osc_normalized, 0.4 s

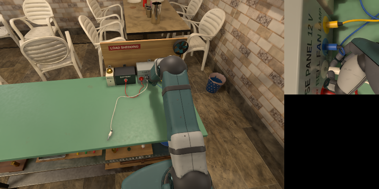R 771 -90 45, 83 35 -43, -15 -61 -78, 2, tips 15 35 106, 18 57 109, 7 46 61. Base. Head -15 49. Camera 12 153 769, 64 -17 -75, -26 -97 0

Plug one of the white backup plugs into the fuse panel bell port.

[-0.060, 0.009, 0.003, 0.000, 0.000, 0.000, 0.99, -0.011, -0.050, 0.046, -0.016, 0.052, 0.046, 0.000, -0.008, 0.010, 0.000, 0.000, 0.000, 0.000, 0.000]
